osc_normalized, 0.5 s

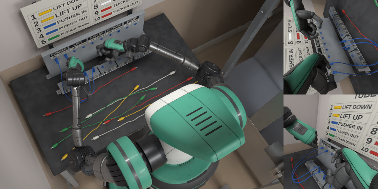R 549 34 210, 2 55 -83, 84 44 31, 9, tips 17 30 107, 18 65 108, 6 44 74, -10 40 66, -22 39 60. L 566 206 213, 55 44 -71, -46 87 18, 10, tips 17 -29 106, 18 -65 108, 6 -43 74, -10 -40 66, -22 -39 59. Base. Camera -141 326 1492, 31 -26 -91, -51 -86 7

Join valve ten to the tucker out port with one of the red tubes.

[-0.078, -0.436, -0.062, -0.377, -0.370, 0.134, 0.80, 0.000, 0.000, 0.000, 0.000, 0.000, 0.000, 0.000, 0.000, 0.000, 0.000, 0.000, 0.000, 0.000, 0.000, 0.000, -0.153, 0.284, -0.102, -0.044, -0.068, 0.478, 0.80, 0.000, 0.000, 0.000, 0.000, 0.000, 0.000, 0.000, 0.000, 0.000, 0.000, 0.000, 0.000, 0.000, 0.000, 0.000, 0.000, 0.000, 0.000]
